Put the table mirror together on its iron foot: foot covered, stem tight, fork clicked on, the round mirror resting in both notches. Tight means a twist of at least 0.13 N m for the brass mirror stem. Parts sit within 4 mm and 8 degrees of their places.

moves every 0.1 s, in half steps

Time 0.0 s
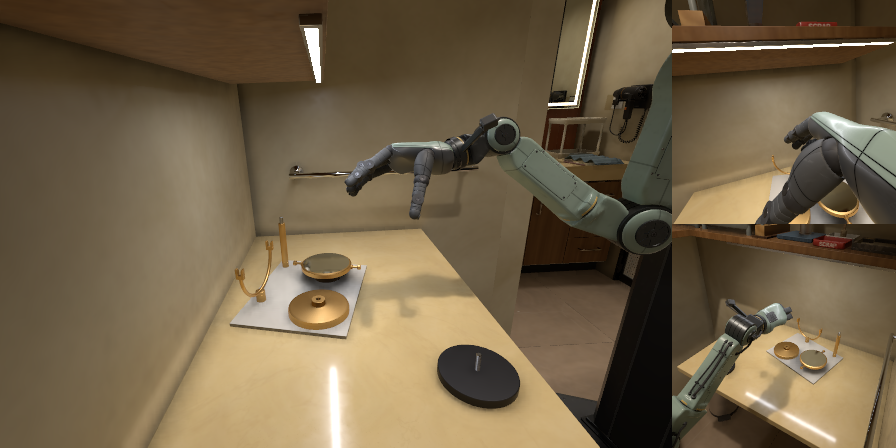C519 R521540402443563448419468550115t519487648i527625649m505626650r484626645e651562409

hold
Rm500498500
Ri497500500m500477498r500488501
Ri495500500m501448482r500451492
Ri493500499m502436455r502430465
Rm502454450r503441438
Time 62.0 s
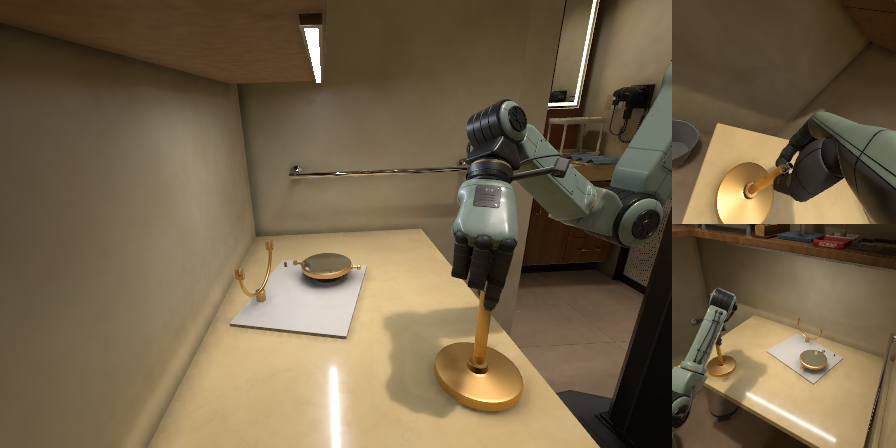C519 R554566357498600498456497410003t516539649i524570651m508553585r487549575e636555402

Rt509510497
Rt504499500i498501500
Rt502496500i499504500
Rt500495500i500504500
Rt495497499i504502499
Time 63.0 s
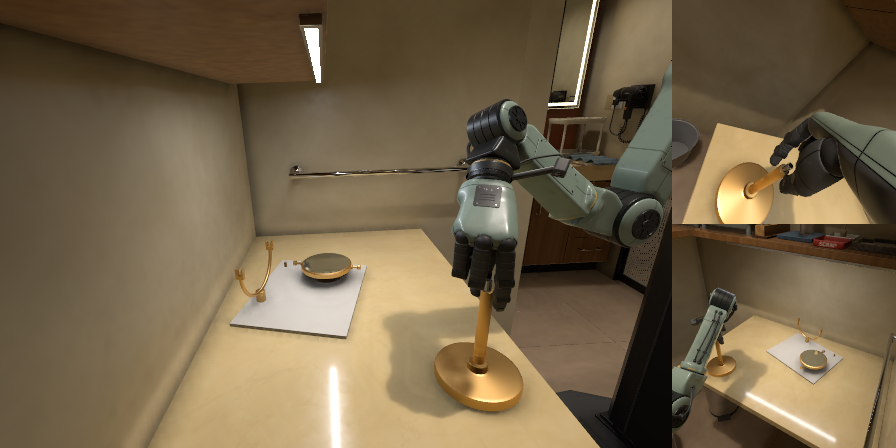C519 R554566357498600498456497410000t505542649i536567651m508553585r487549575e636555402

Rt509511499i494489498
Rt509506500i495493499
Rt509505500i496494498
Rt509505499i496495497
Rt510506498i496495497
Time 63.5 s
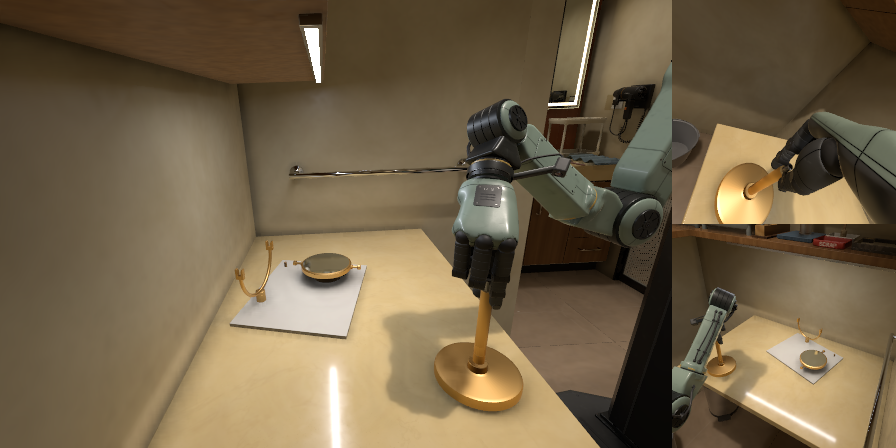C519 R554566357498600498456497410000t508542649i531564651m508553585r487549575e636555402

Rt512506498i496496497
Rt513507498i495496497
Rt513509497i495495496
Rt511509497i495492496
Rt509510497i497490497
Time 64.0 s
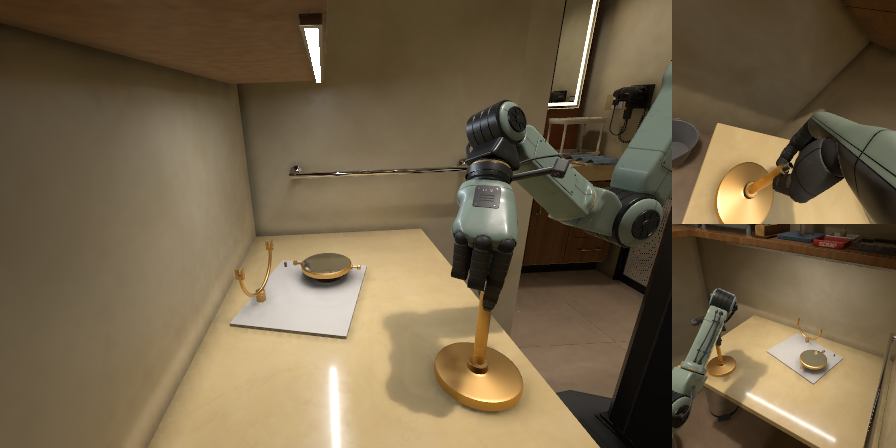C519 R554566357498600498456497410004t518539649i522571651m508553585r487549575e636555402

Rt504499500i498500500
Rt502497500i499503500
Rt501495500i499504500
Rt498497500i503503500
Rt492499500i509500500
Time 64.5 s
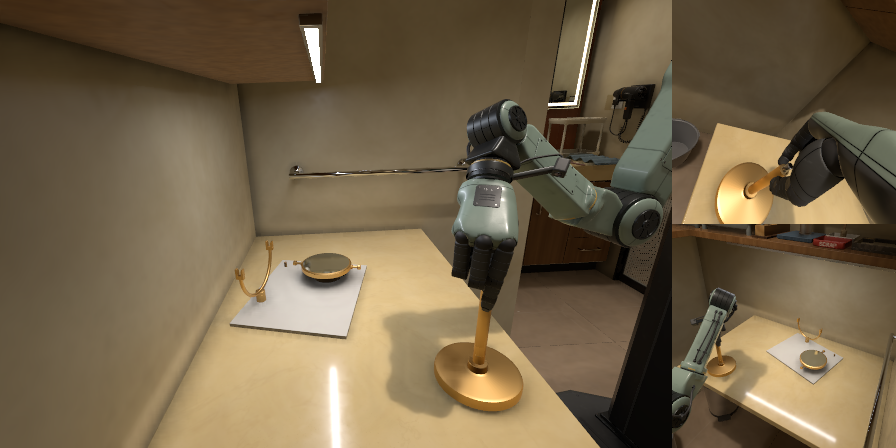C519 R554566357498600498456497410010t519535649i523575651m508553585r487549575e636555402

Rt487504500i513496500
Rt486508500i512492500
Rt492509499i506492499
Rt501509499i500491498
Rt508510499i495490497
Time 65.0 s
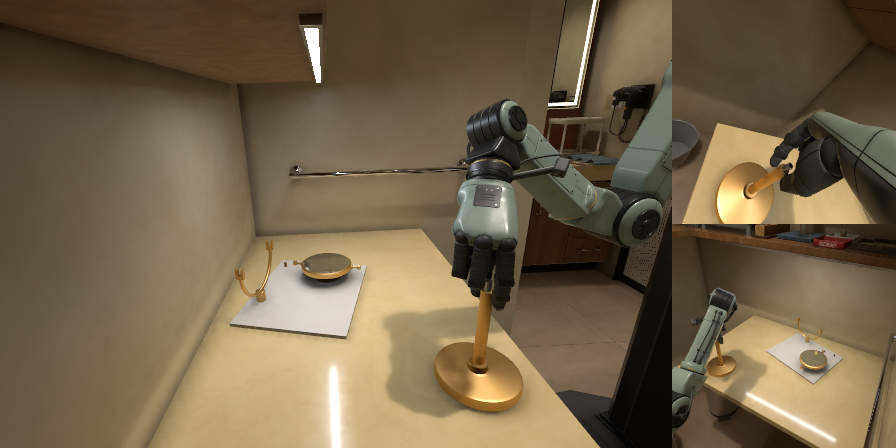C519 R554566357498600498456497410000t506544649i535564650m508553585r487549575e636555402

Rt509509499i494490497
Rt509505500i496495499
Ri496495498
Rt510505499i496495498
Rt511505498i495495497
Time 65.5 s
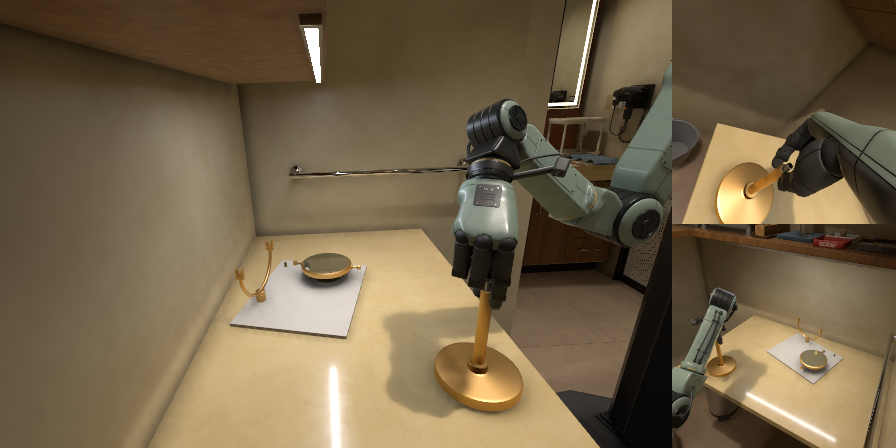C519 R554566357498600498456497410000t509543649i531566651m508553585r487549575e636555402

Rt512506498i495494497
Rt512507498i495493497
Rt511509497i495492497
Rt510510497i496491497
hold
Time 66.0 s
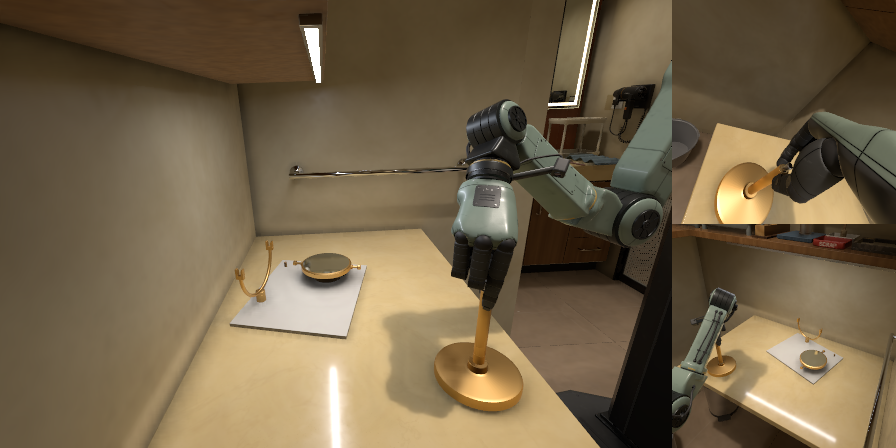C519 R554566357498600498456497410004t518539649i523570651m508553585r487549575e636555402

Rt503498500i498502500
Rt501495500i499505500
Rt500495500i501504500
Rt494498500i506502500
Rt488503500i511498500
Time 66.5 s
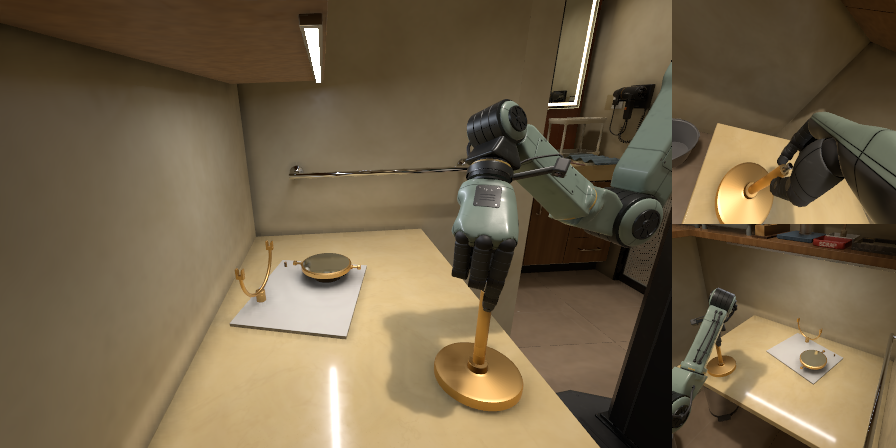C519 R554566357498600498456497410011t519534649i523575651m508553585r487549575e636555402

Rt485507500i513494500
Rt490509500i510492500
Rt498509499i503492499
Rt506510499i497490498
Rt509510499i494489497
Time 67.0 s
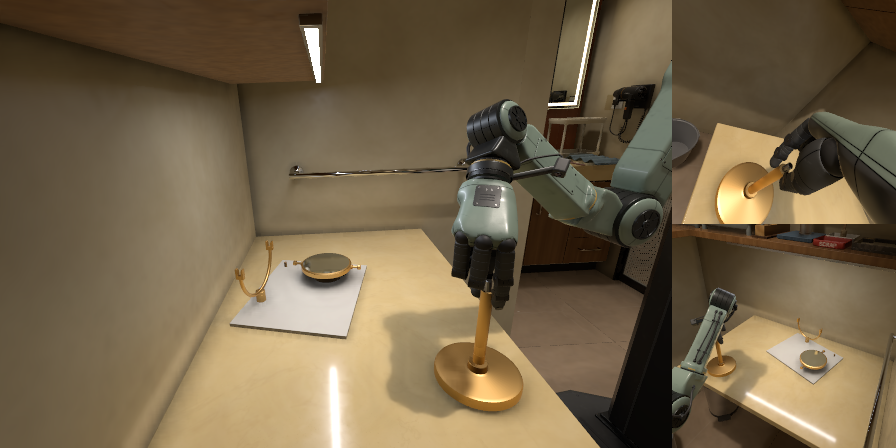C519 R554566357498600498456497410000t507545649i534563651m508553585r487549575e636555402

Rt509505500i495494498
Rt509505500
Rt509504499i496495498
Rt509504498i495495497
Rt510504498
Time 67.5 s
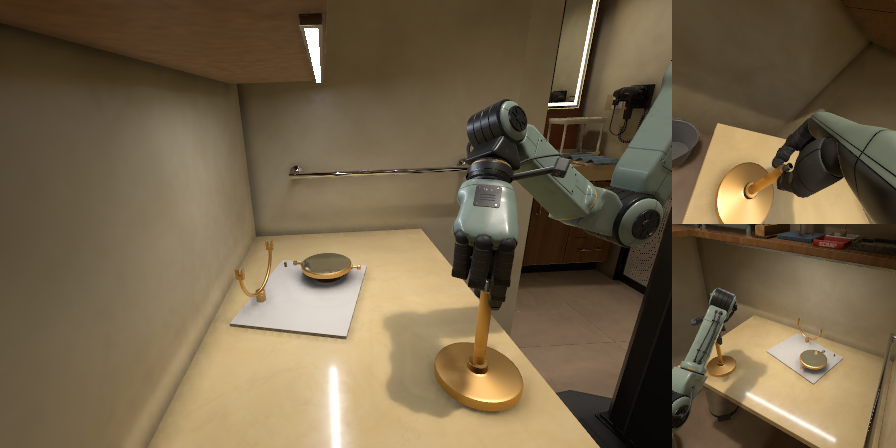C519 R554566357498600498456497410000t511543649i530567651m508553585r487549575e636555402

Rt511506498i495494497
Rt511507498i495493497
Ri495492497
Rt509510497
Rt504499500i498501500
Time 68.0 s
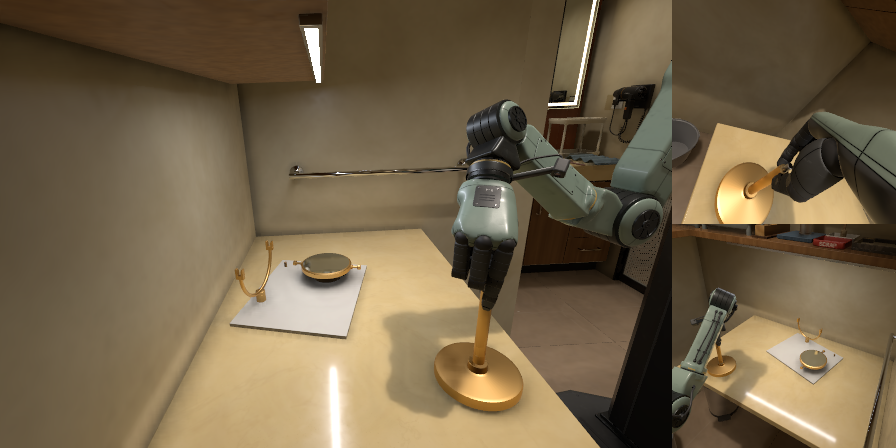C519 R554566357498600498456497410004t518539649i522570651m508553585r487549575e636555402

Rt503496500i499504500
Rt502495500i499504500
Rt497497500i503503500
Rt490501500i509499500
Rt485506500i513495500
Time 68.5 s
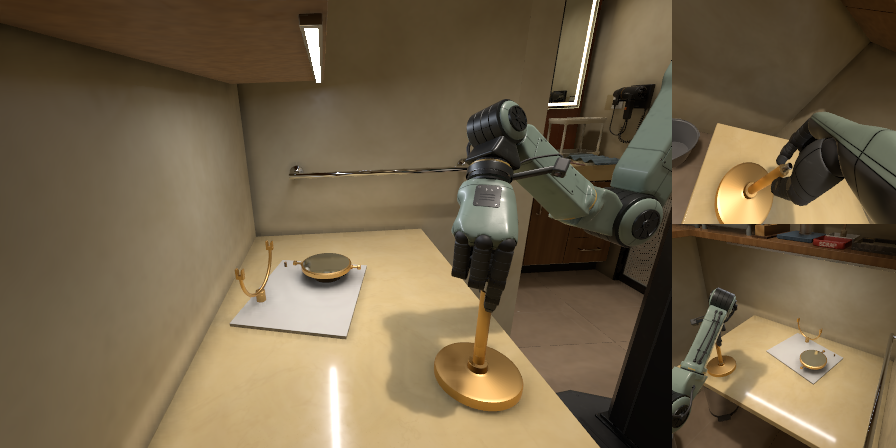C519 R554566357498600498456497410009t514535650i528574651m508553585r487549575e636555402

Rt487508500i512493500
Rt494508499i505492499
Rt503509499i499491498
Rt508510499i494489498
Rt510506500
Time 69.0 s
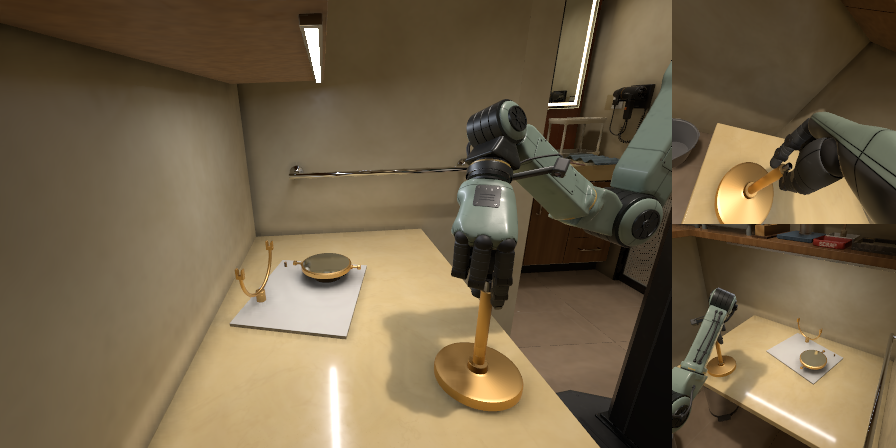C519 R554566357498600498456497410000t508546649i533563651m508553585r487549575e636555402

Ri496495498
Rt508504499i496495497
Rt510505498i496496497
Rt512506498i496497497
Rt513507498i495496497
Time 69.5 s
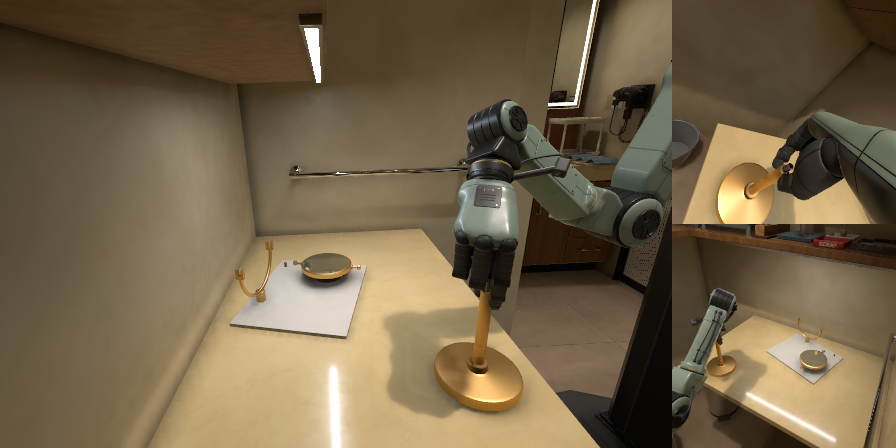C519 R554566357498600498456497410000t510542649i529566651m508553585r487549575e636555402

Rt513507498i495494497
Rt512508498i495493497
Rt510509497i496492497
Rt503509497
Rt500504499i499497499
